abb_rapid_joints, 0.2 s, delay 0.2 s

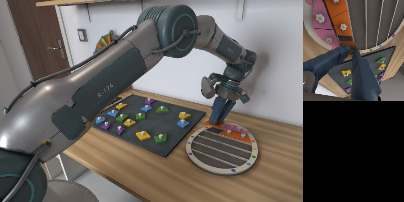R joints -27 61 56 11 78 -79, 604 338 63, -32 5 -95, -93 -22 30, 13. Torso joints 150. Base. Camera 226 -283 496, 19 88 -43, 97 -24 -7
MoveAbsJ [-26.6,60.9,56.5,10.9,78.1,-79.4], vmax, fine, tool0;
g_MoveTo 12.5;
Set_torso [149.6];
Set_base [0.0,0.0,0.0];

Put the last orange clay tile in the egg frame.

MoveAbsJ [-26.2,61.0,56.7,11.0,77.0,-78.7], vmax, fine, tool0;
g_MoveTo 8.3;
Set_base [0.1,-0.1,0.0];
